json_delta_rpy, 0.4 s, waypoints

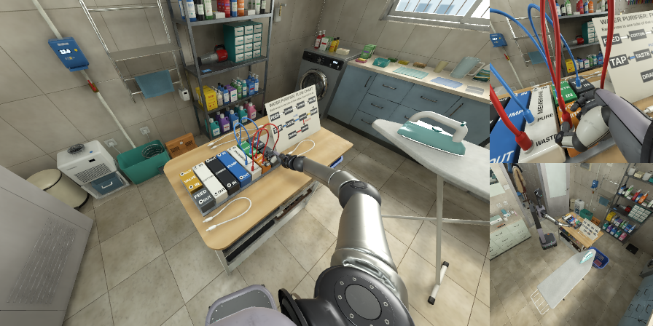R 635 -287 855, 27 80 -54, 94 -34 -3, 14, tips 14 21 90, 14 58 92, 6 37 62, -8 34 55. Base. Head -18 48. Camera 126 -27 1464, 64 -21 -74, -31 -95 0

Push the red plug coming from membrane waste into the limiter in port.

{"arm": {"position": {"x": 0.9, "y": 3.5, "z": -0.6}, "rotation": {"roll": 0.1, "pitch": 0.0, "yaw": 0.0}, "grip": 0.12, "thumb": {"thumb_x": 0.0, "thumb_y": 4.0, "thumb_z": 0.0}, "index": {"index_x": 0.0, "index_y": -4.0, "index_z": 0.0}, "middle": {"middle_x": 0.0, "middle_y": 0.0, "middle_z": -0.3}, "ring": {"ring_x": 0.0, "ring_y": 0.1, "ring_z": -0.6}}, "base": {"forward": 0.0, "left": -0.1, "turn_left": 0.0}, "head": {"pan": -0.1, "tilt": 0.0}}
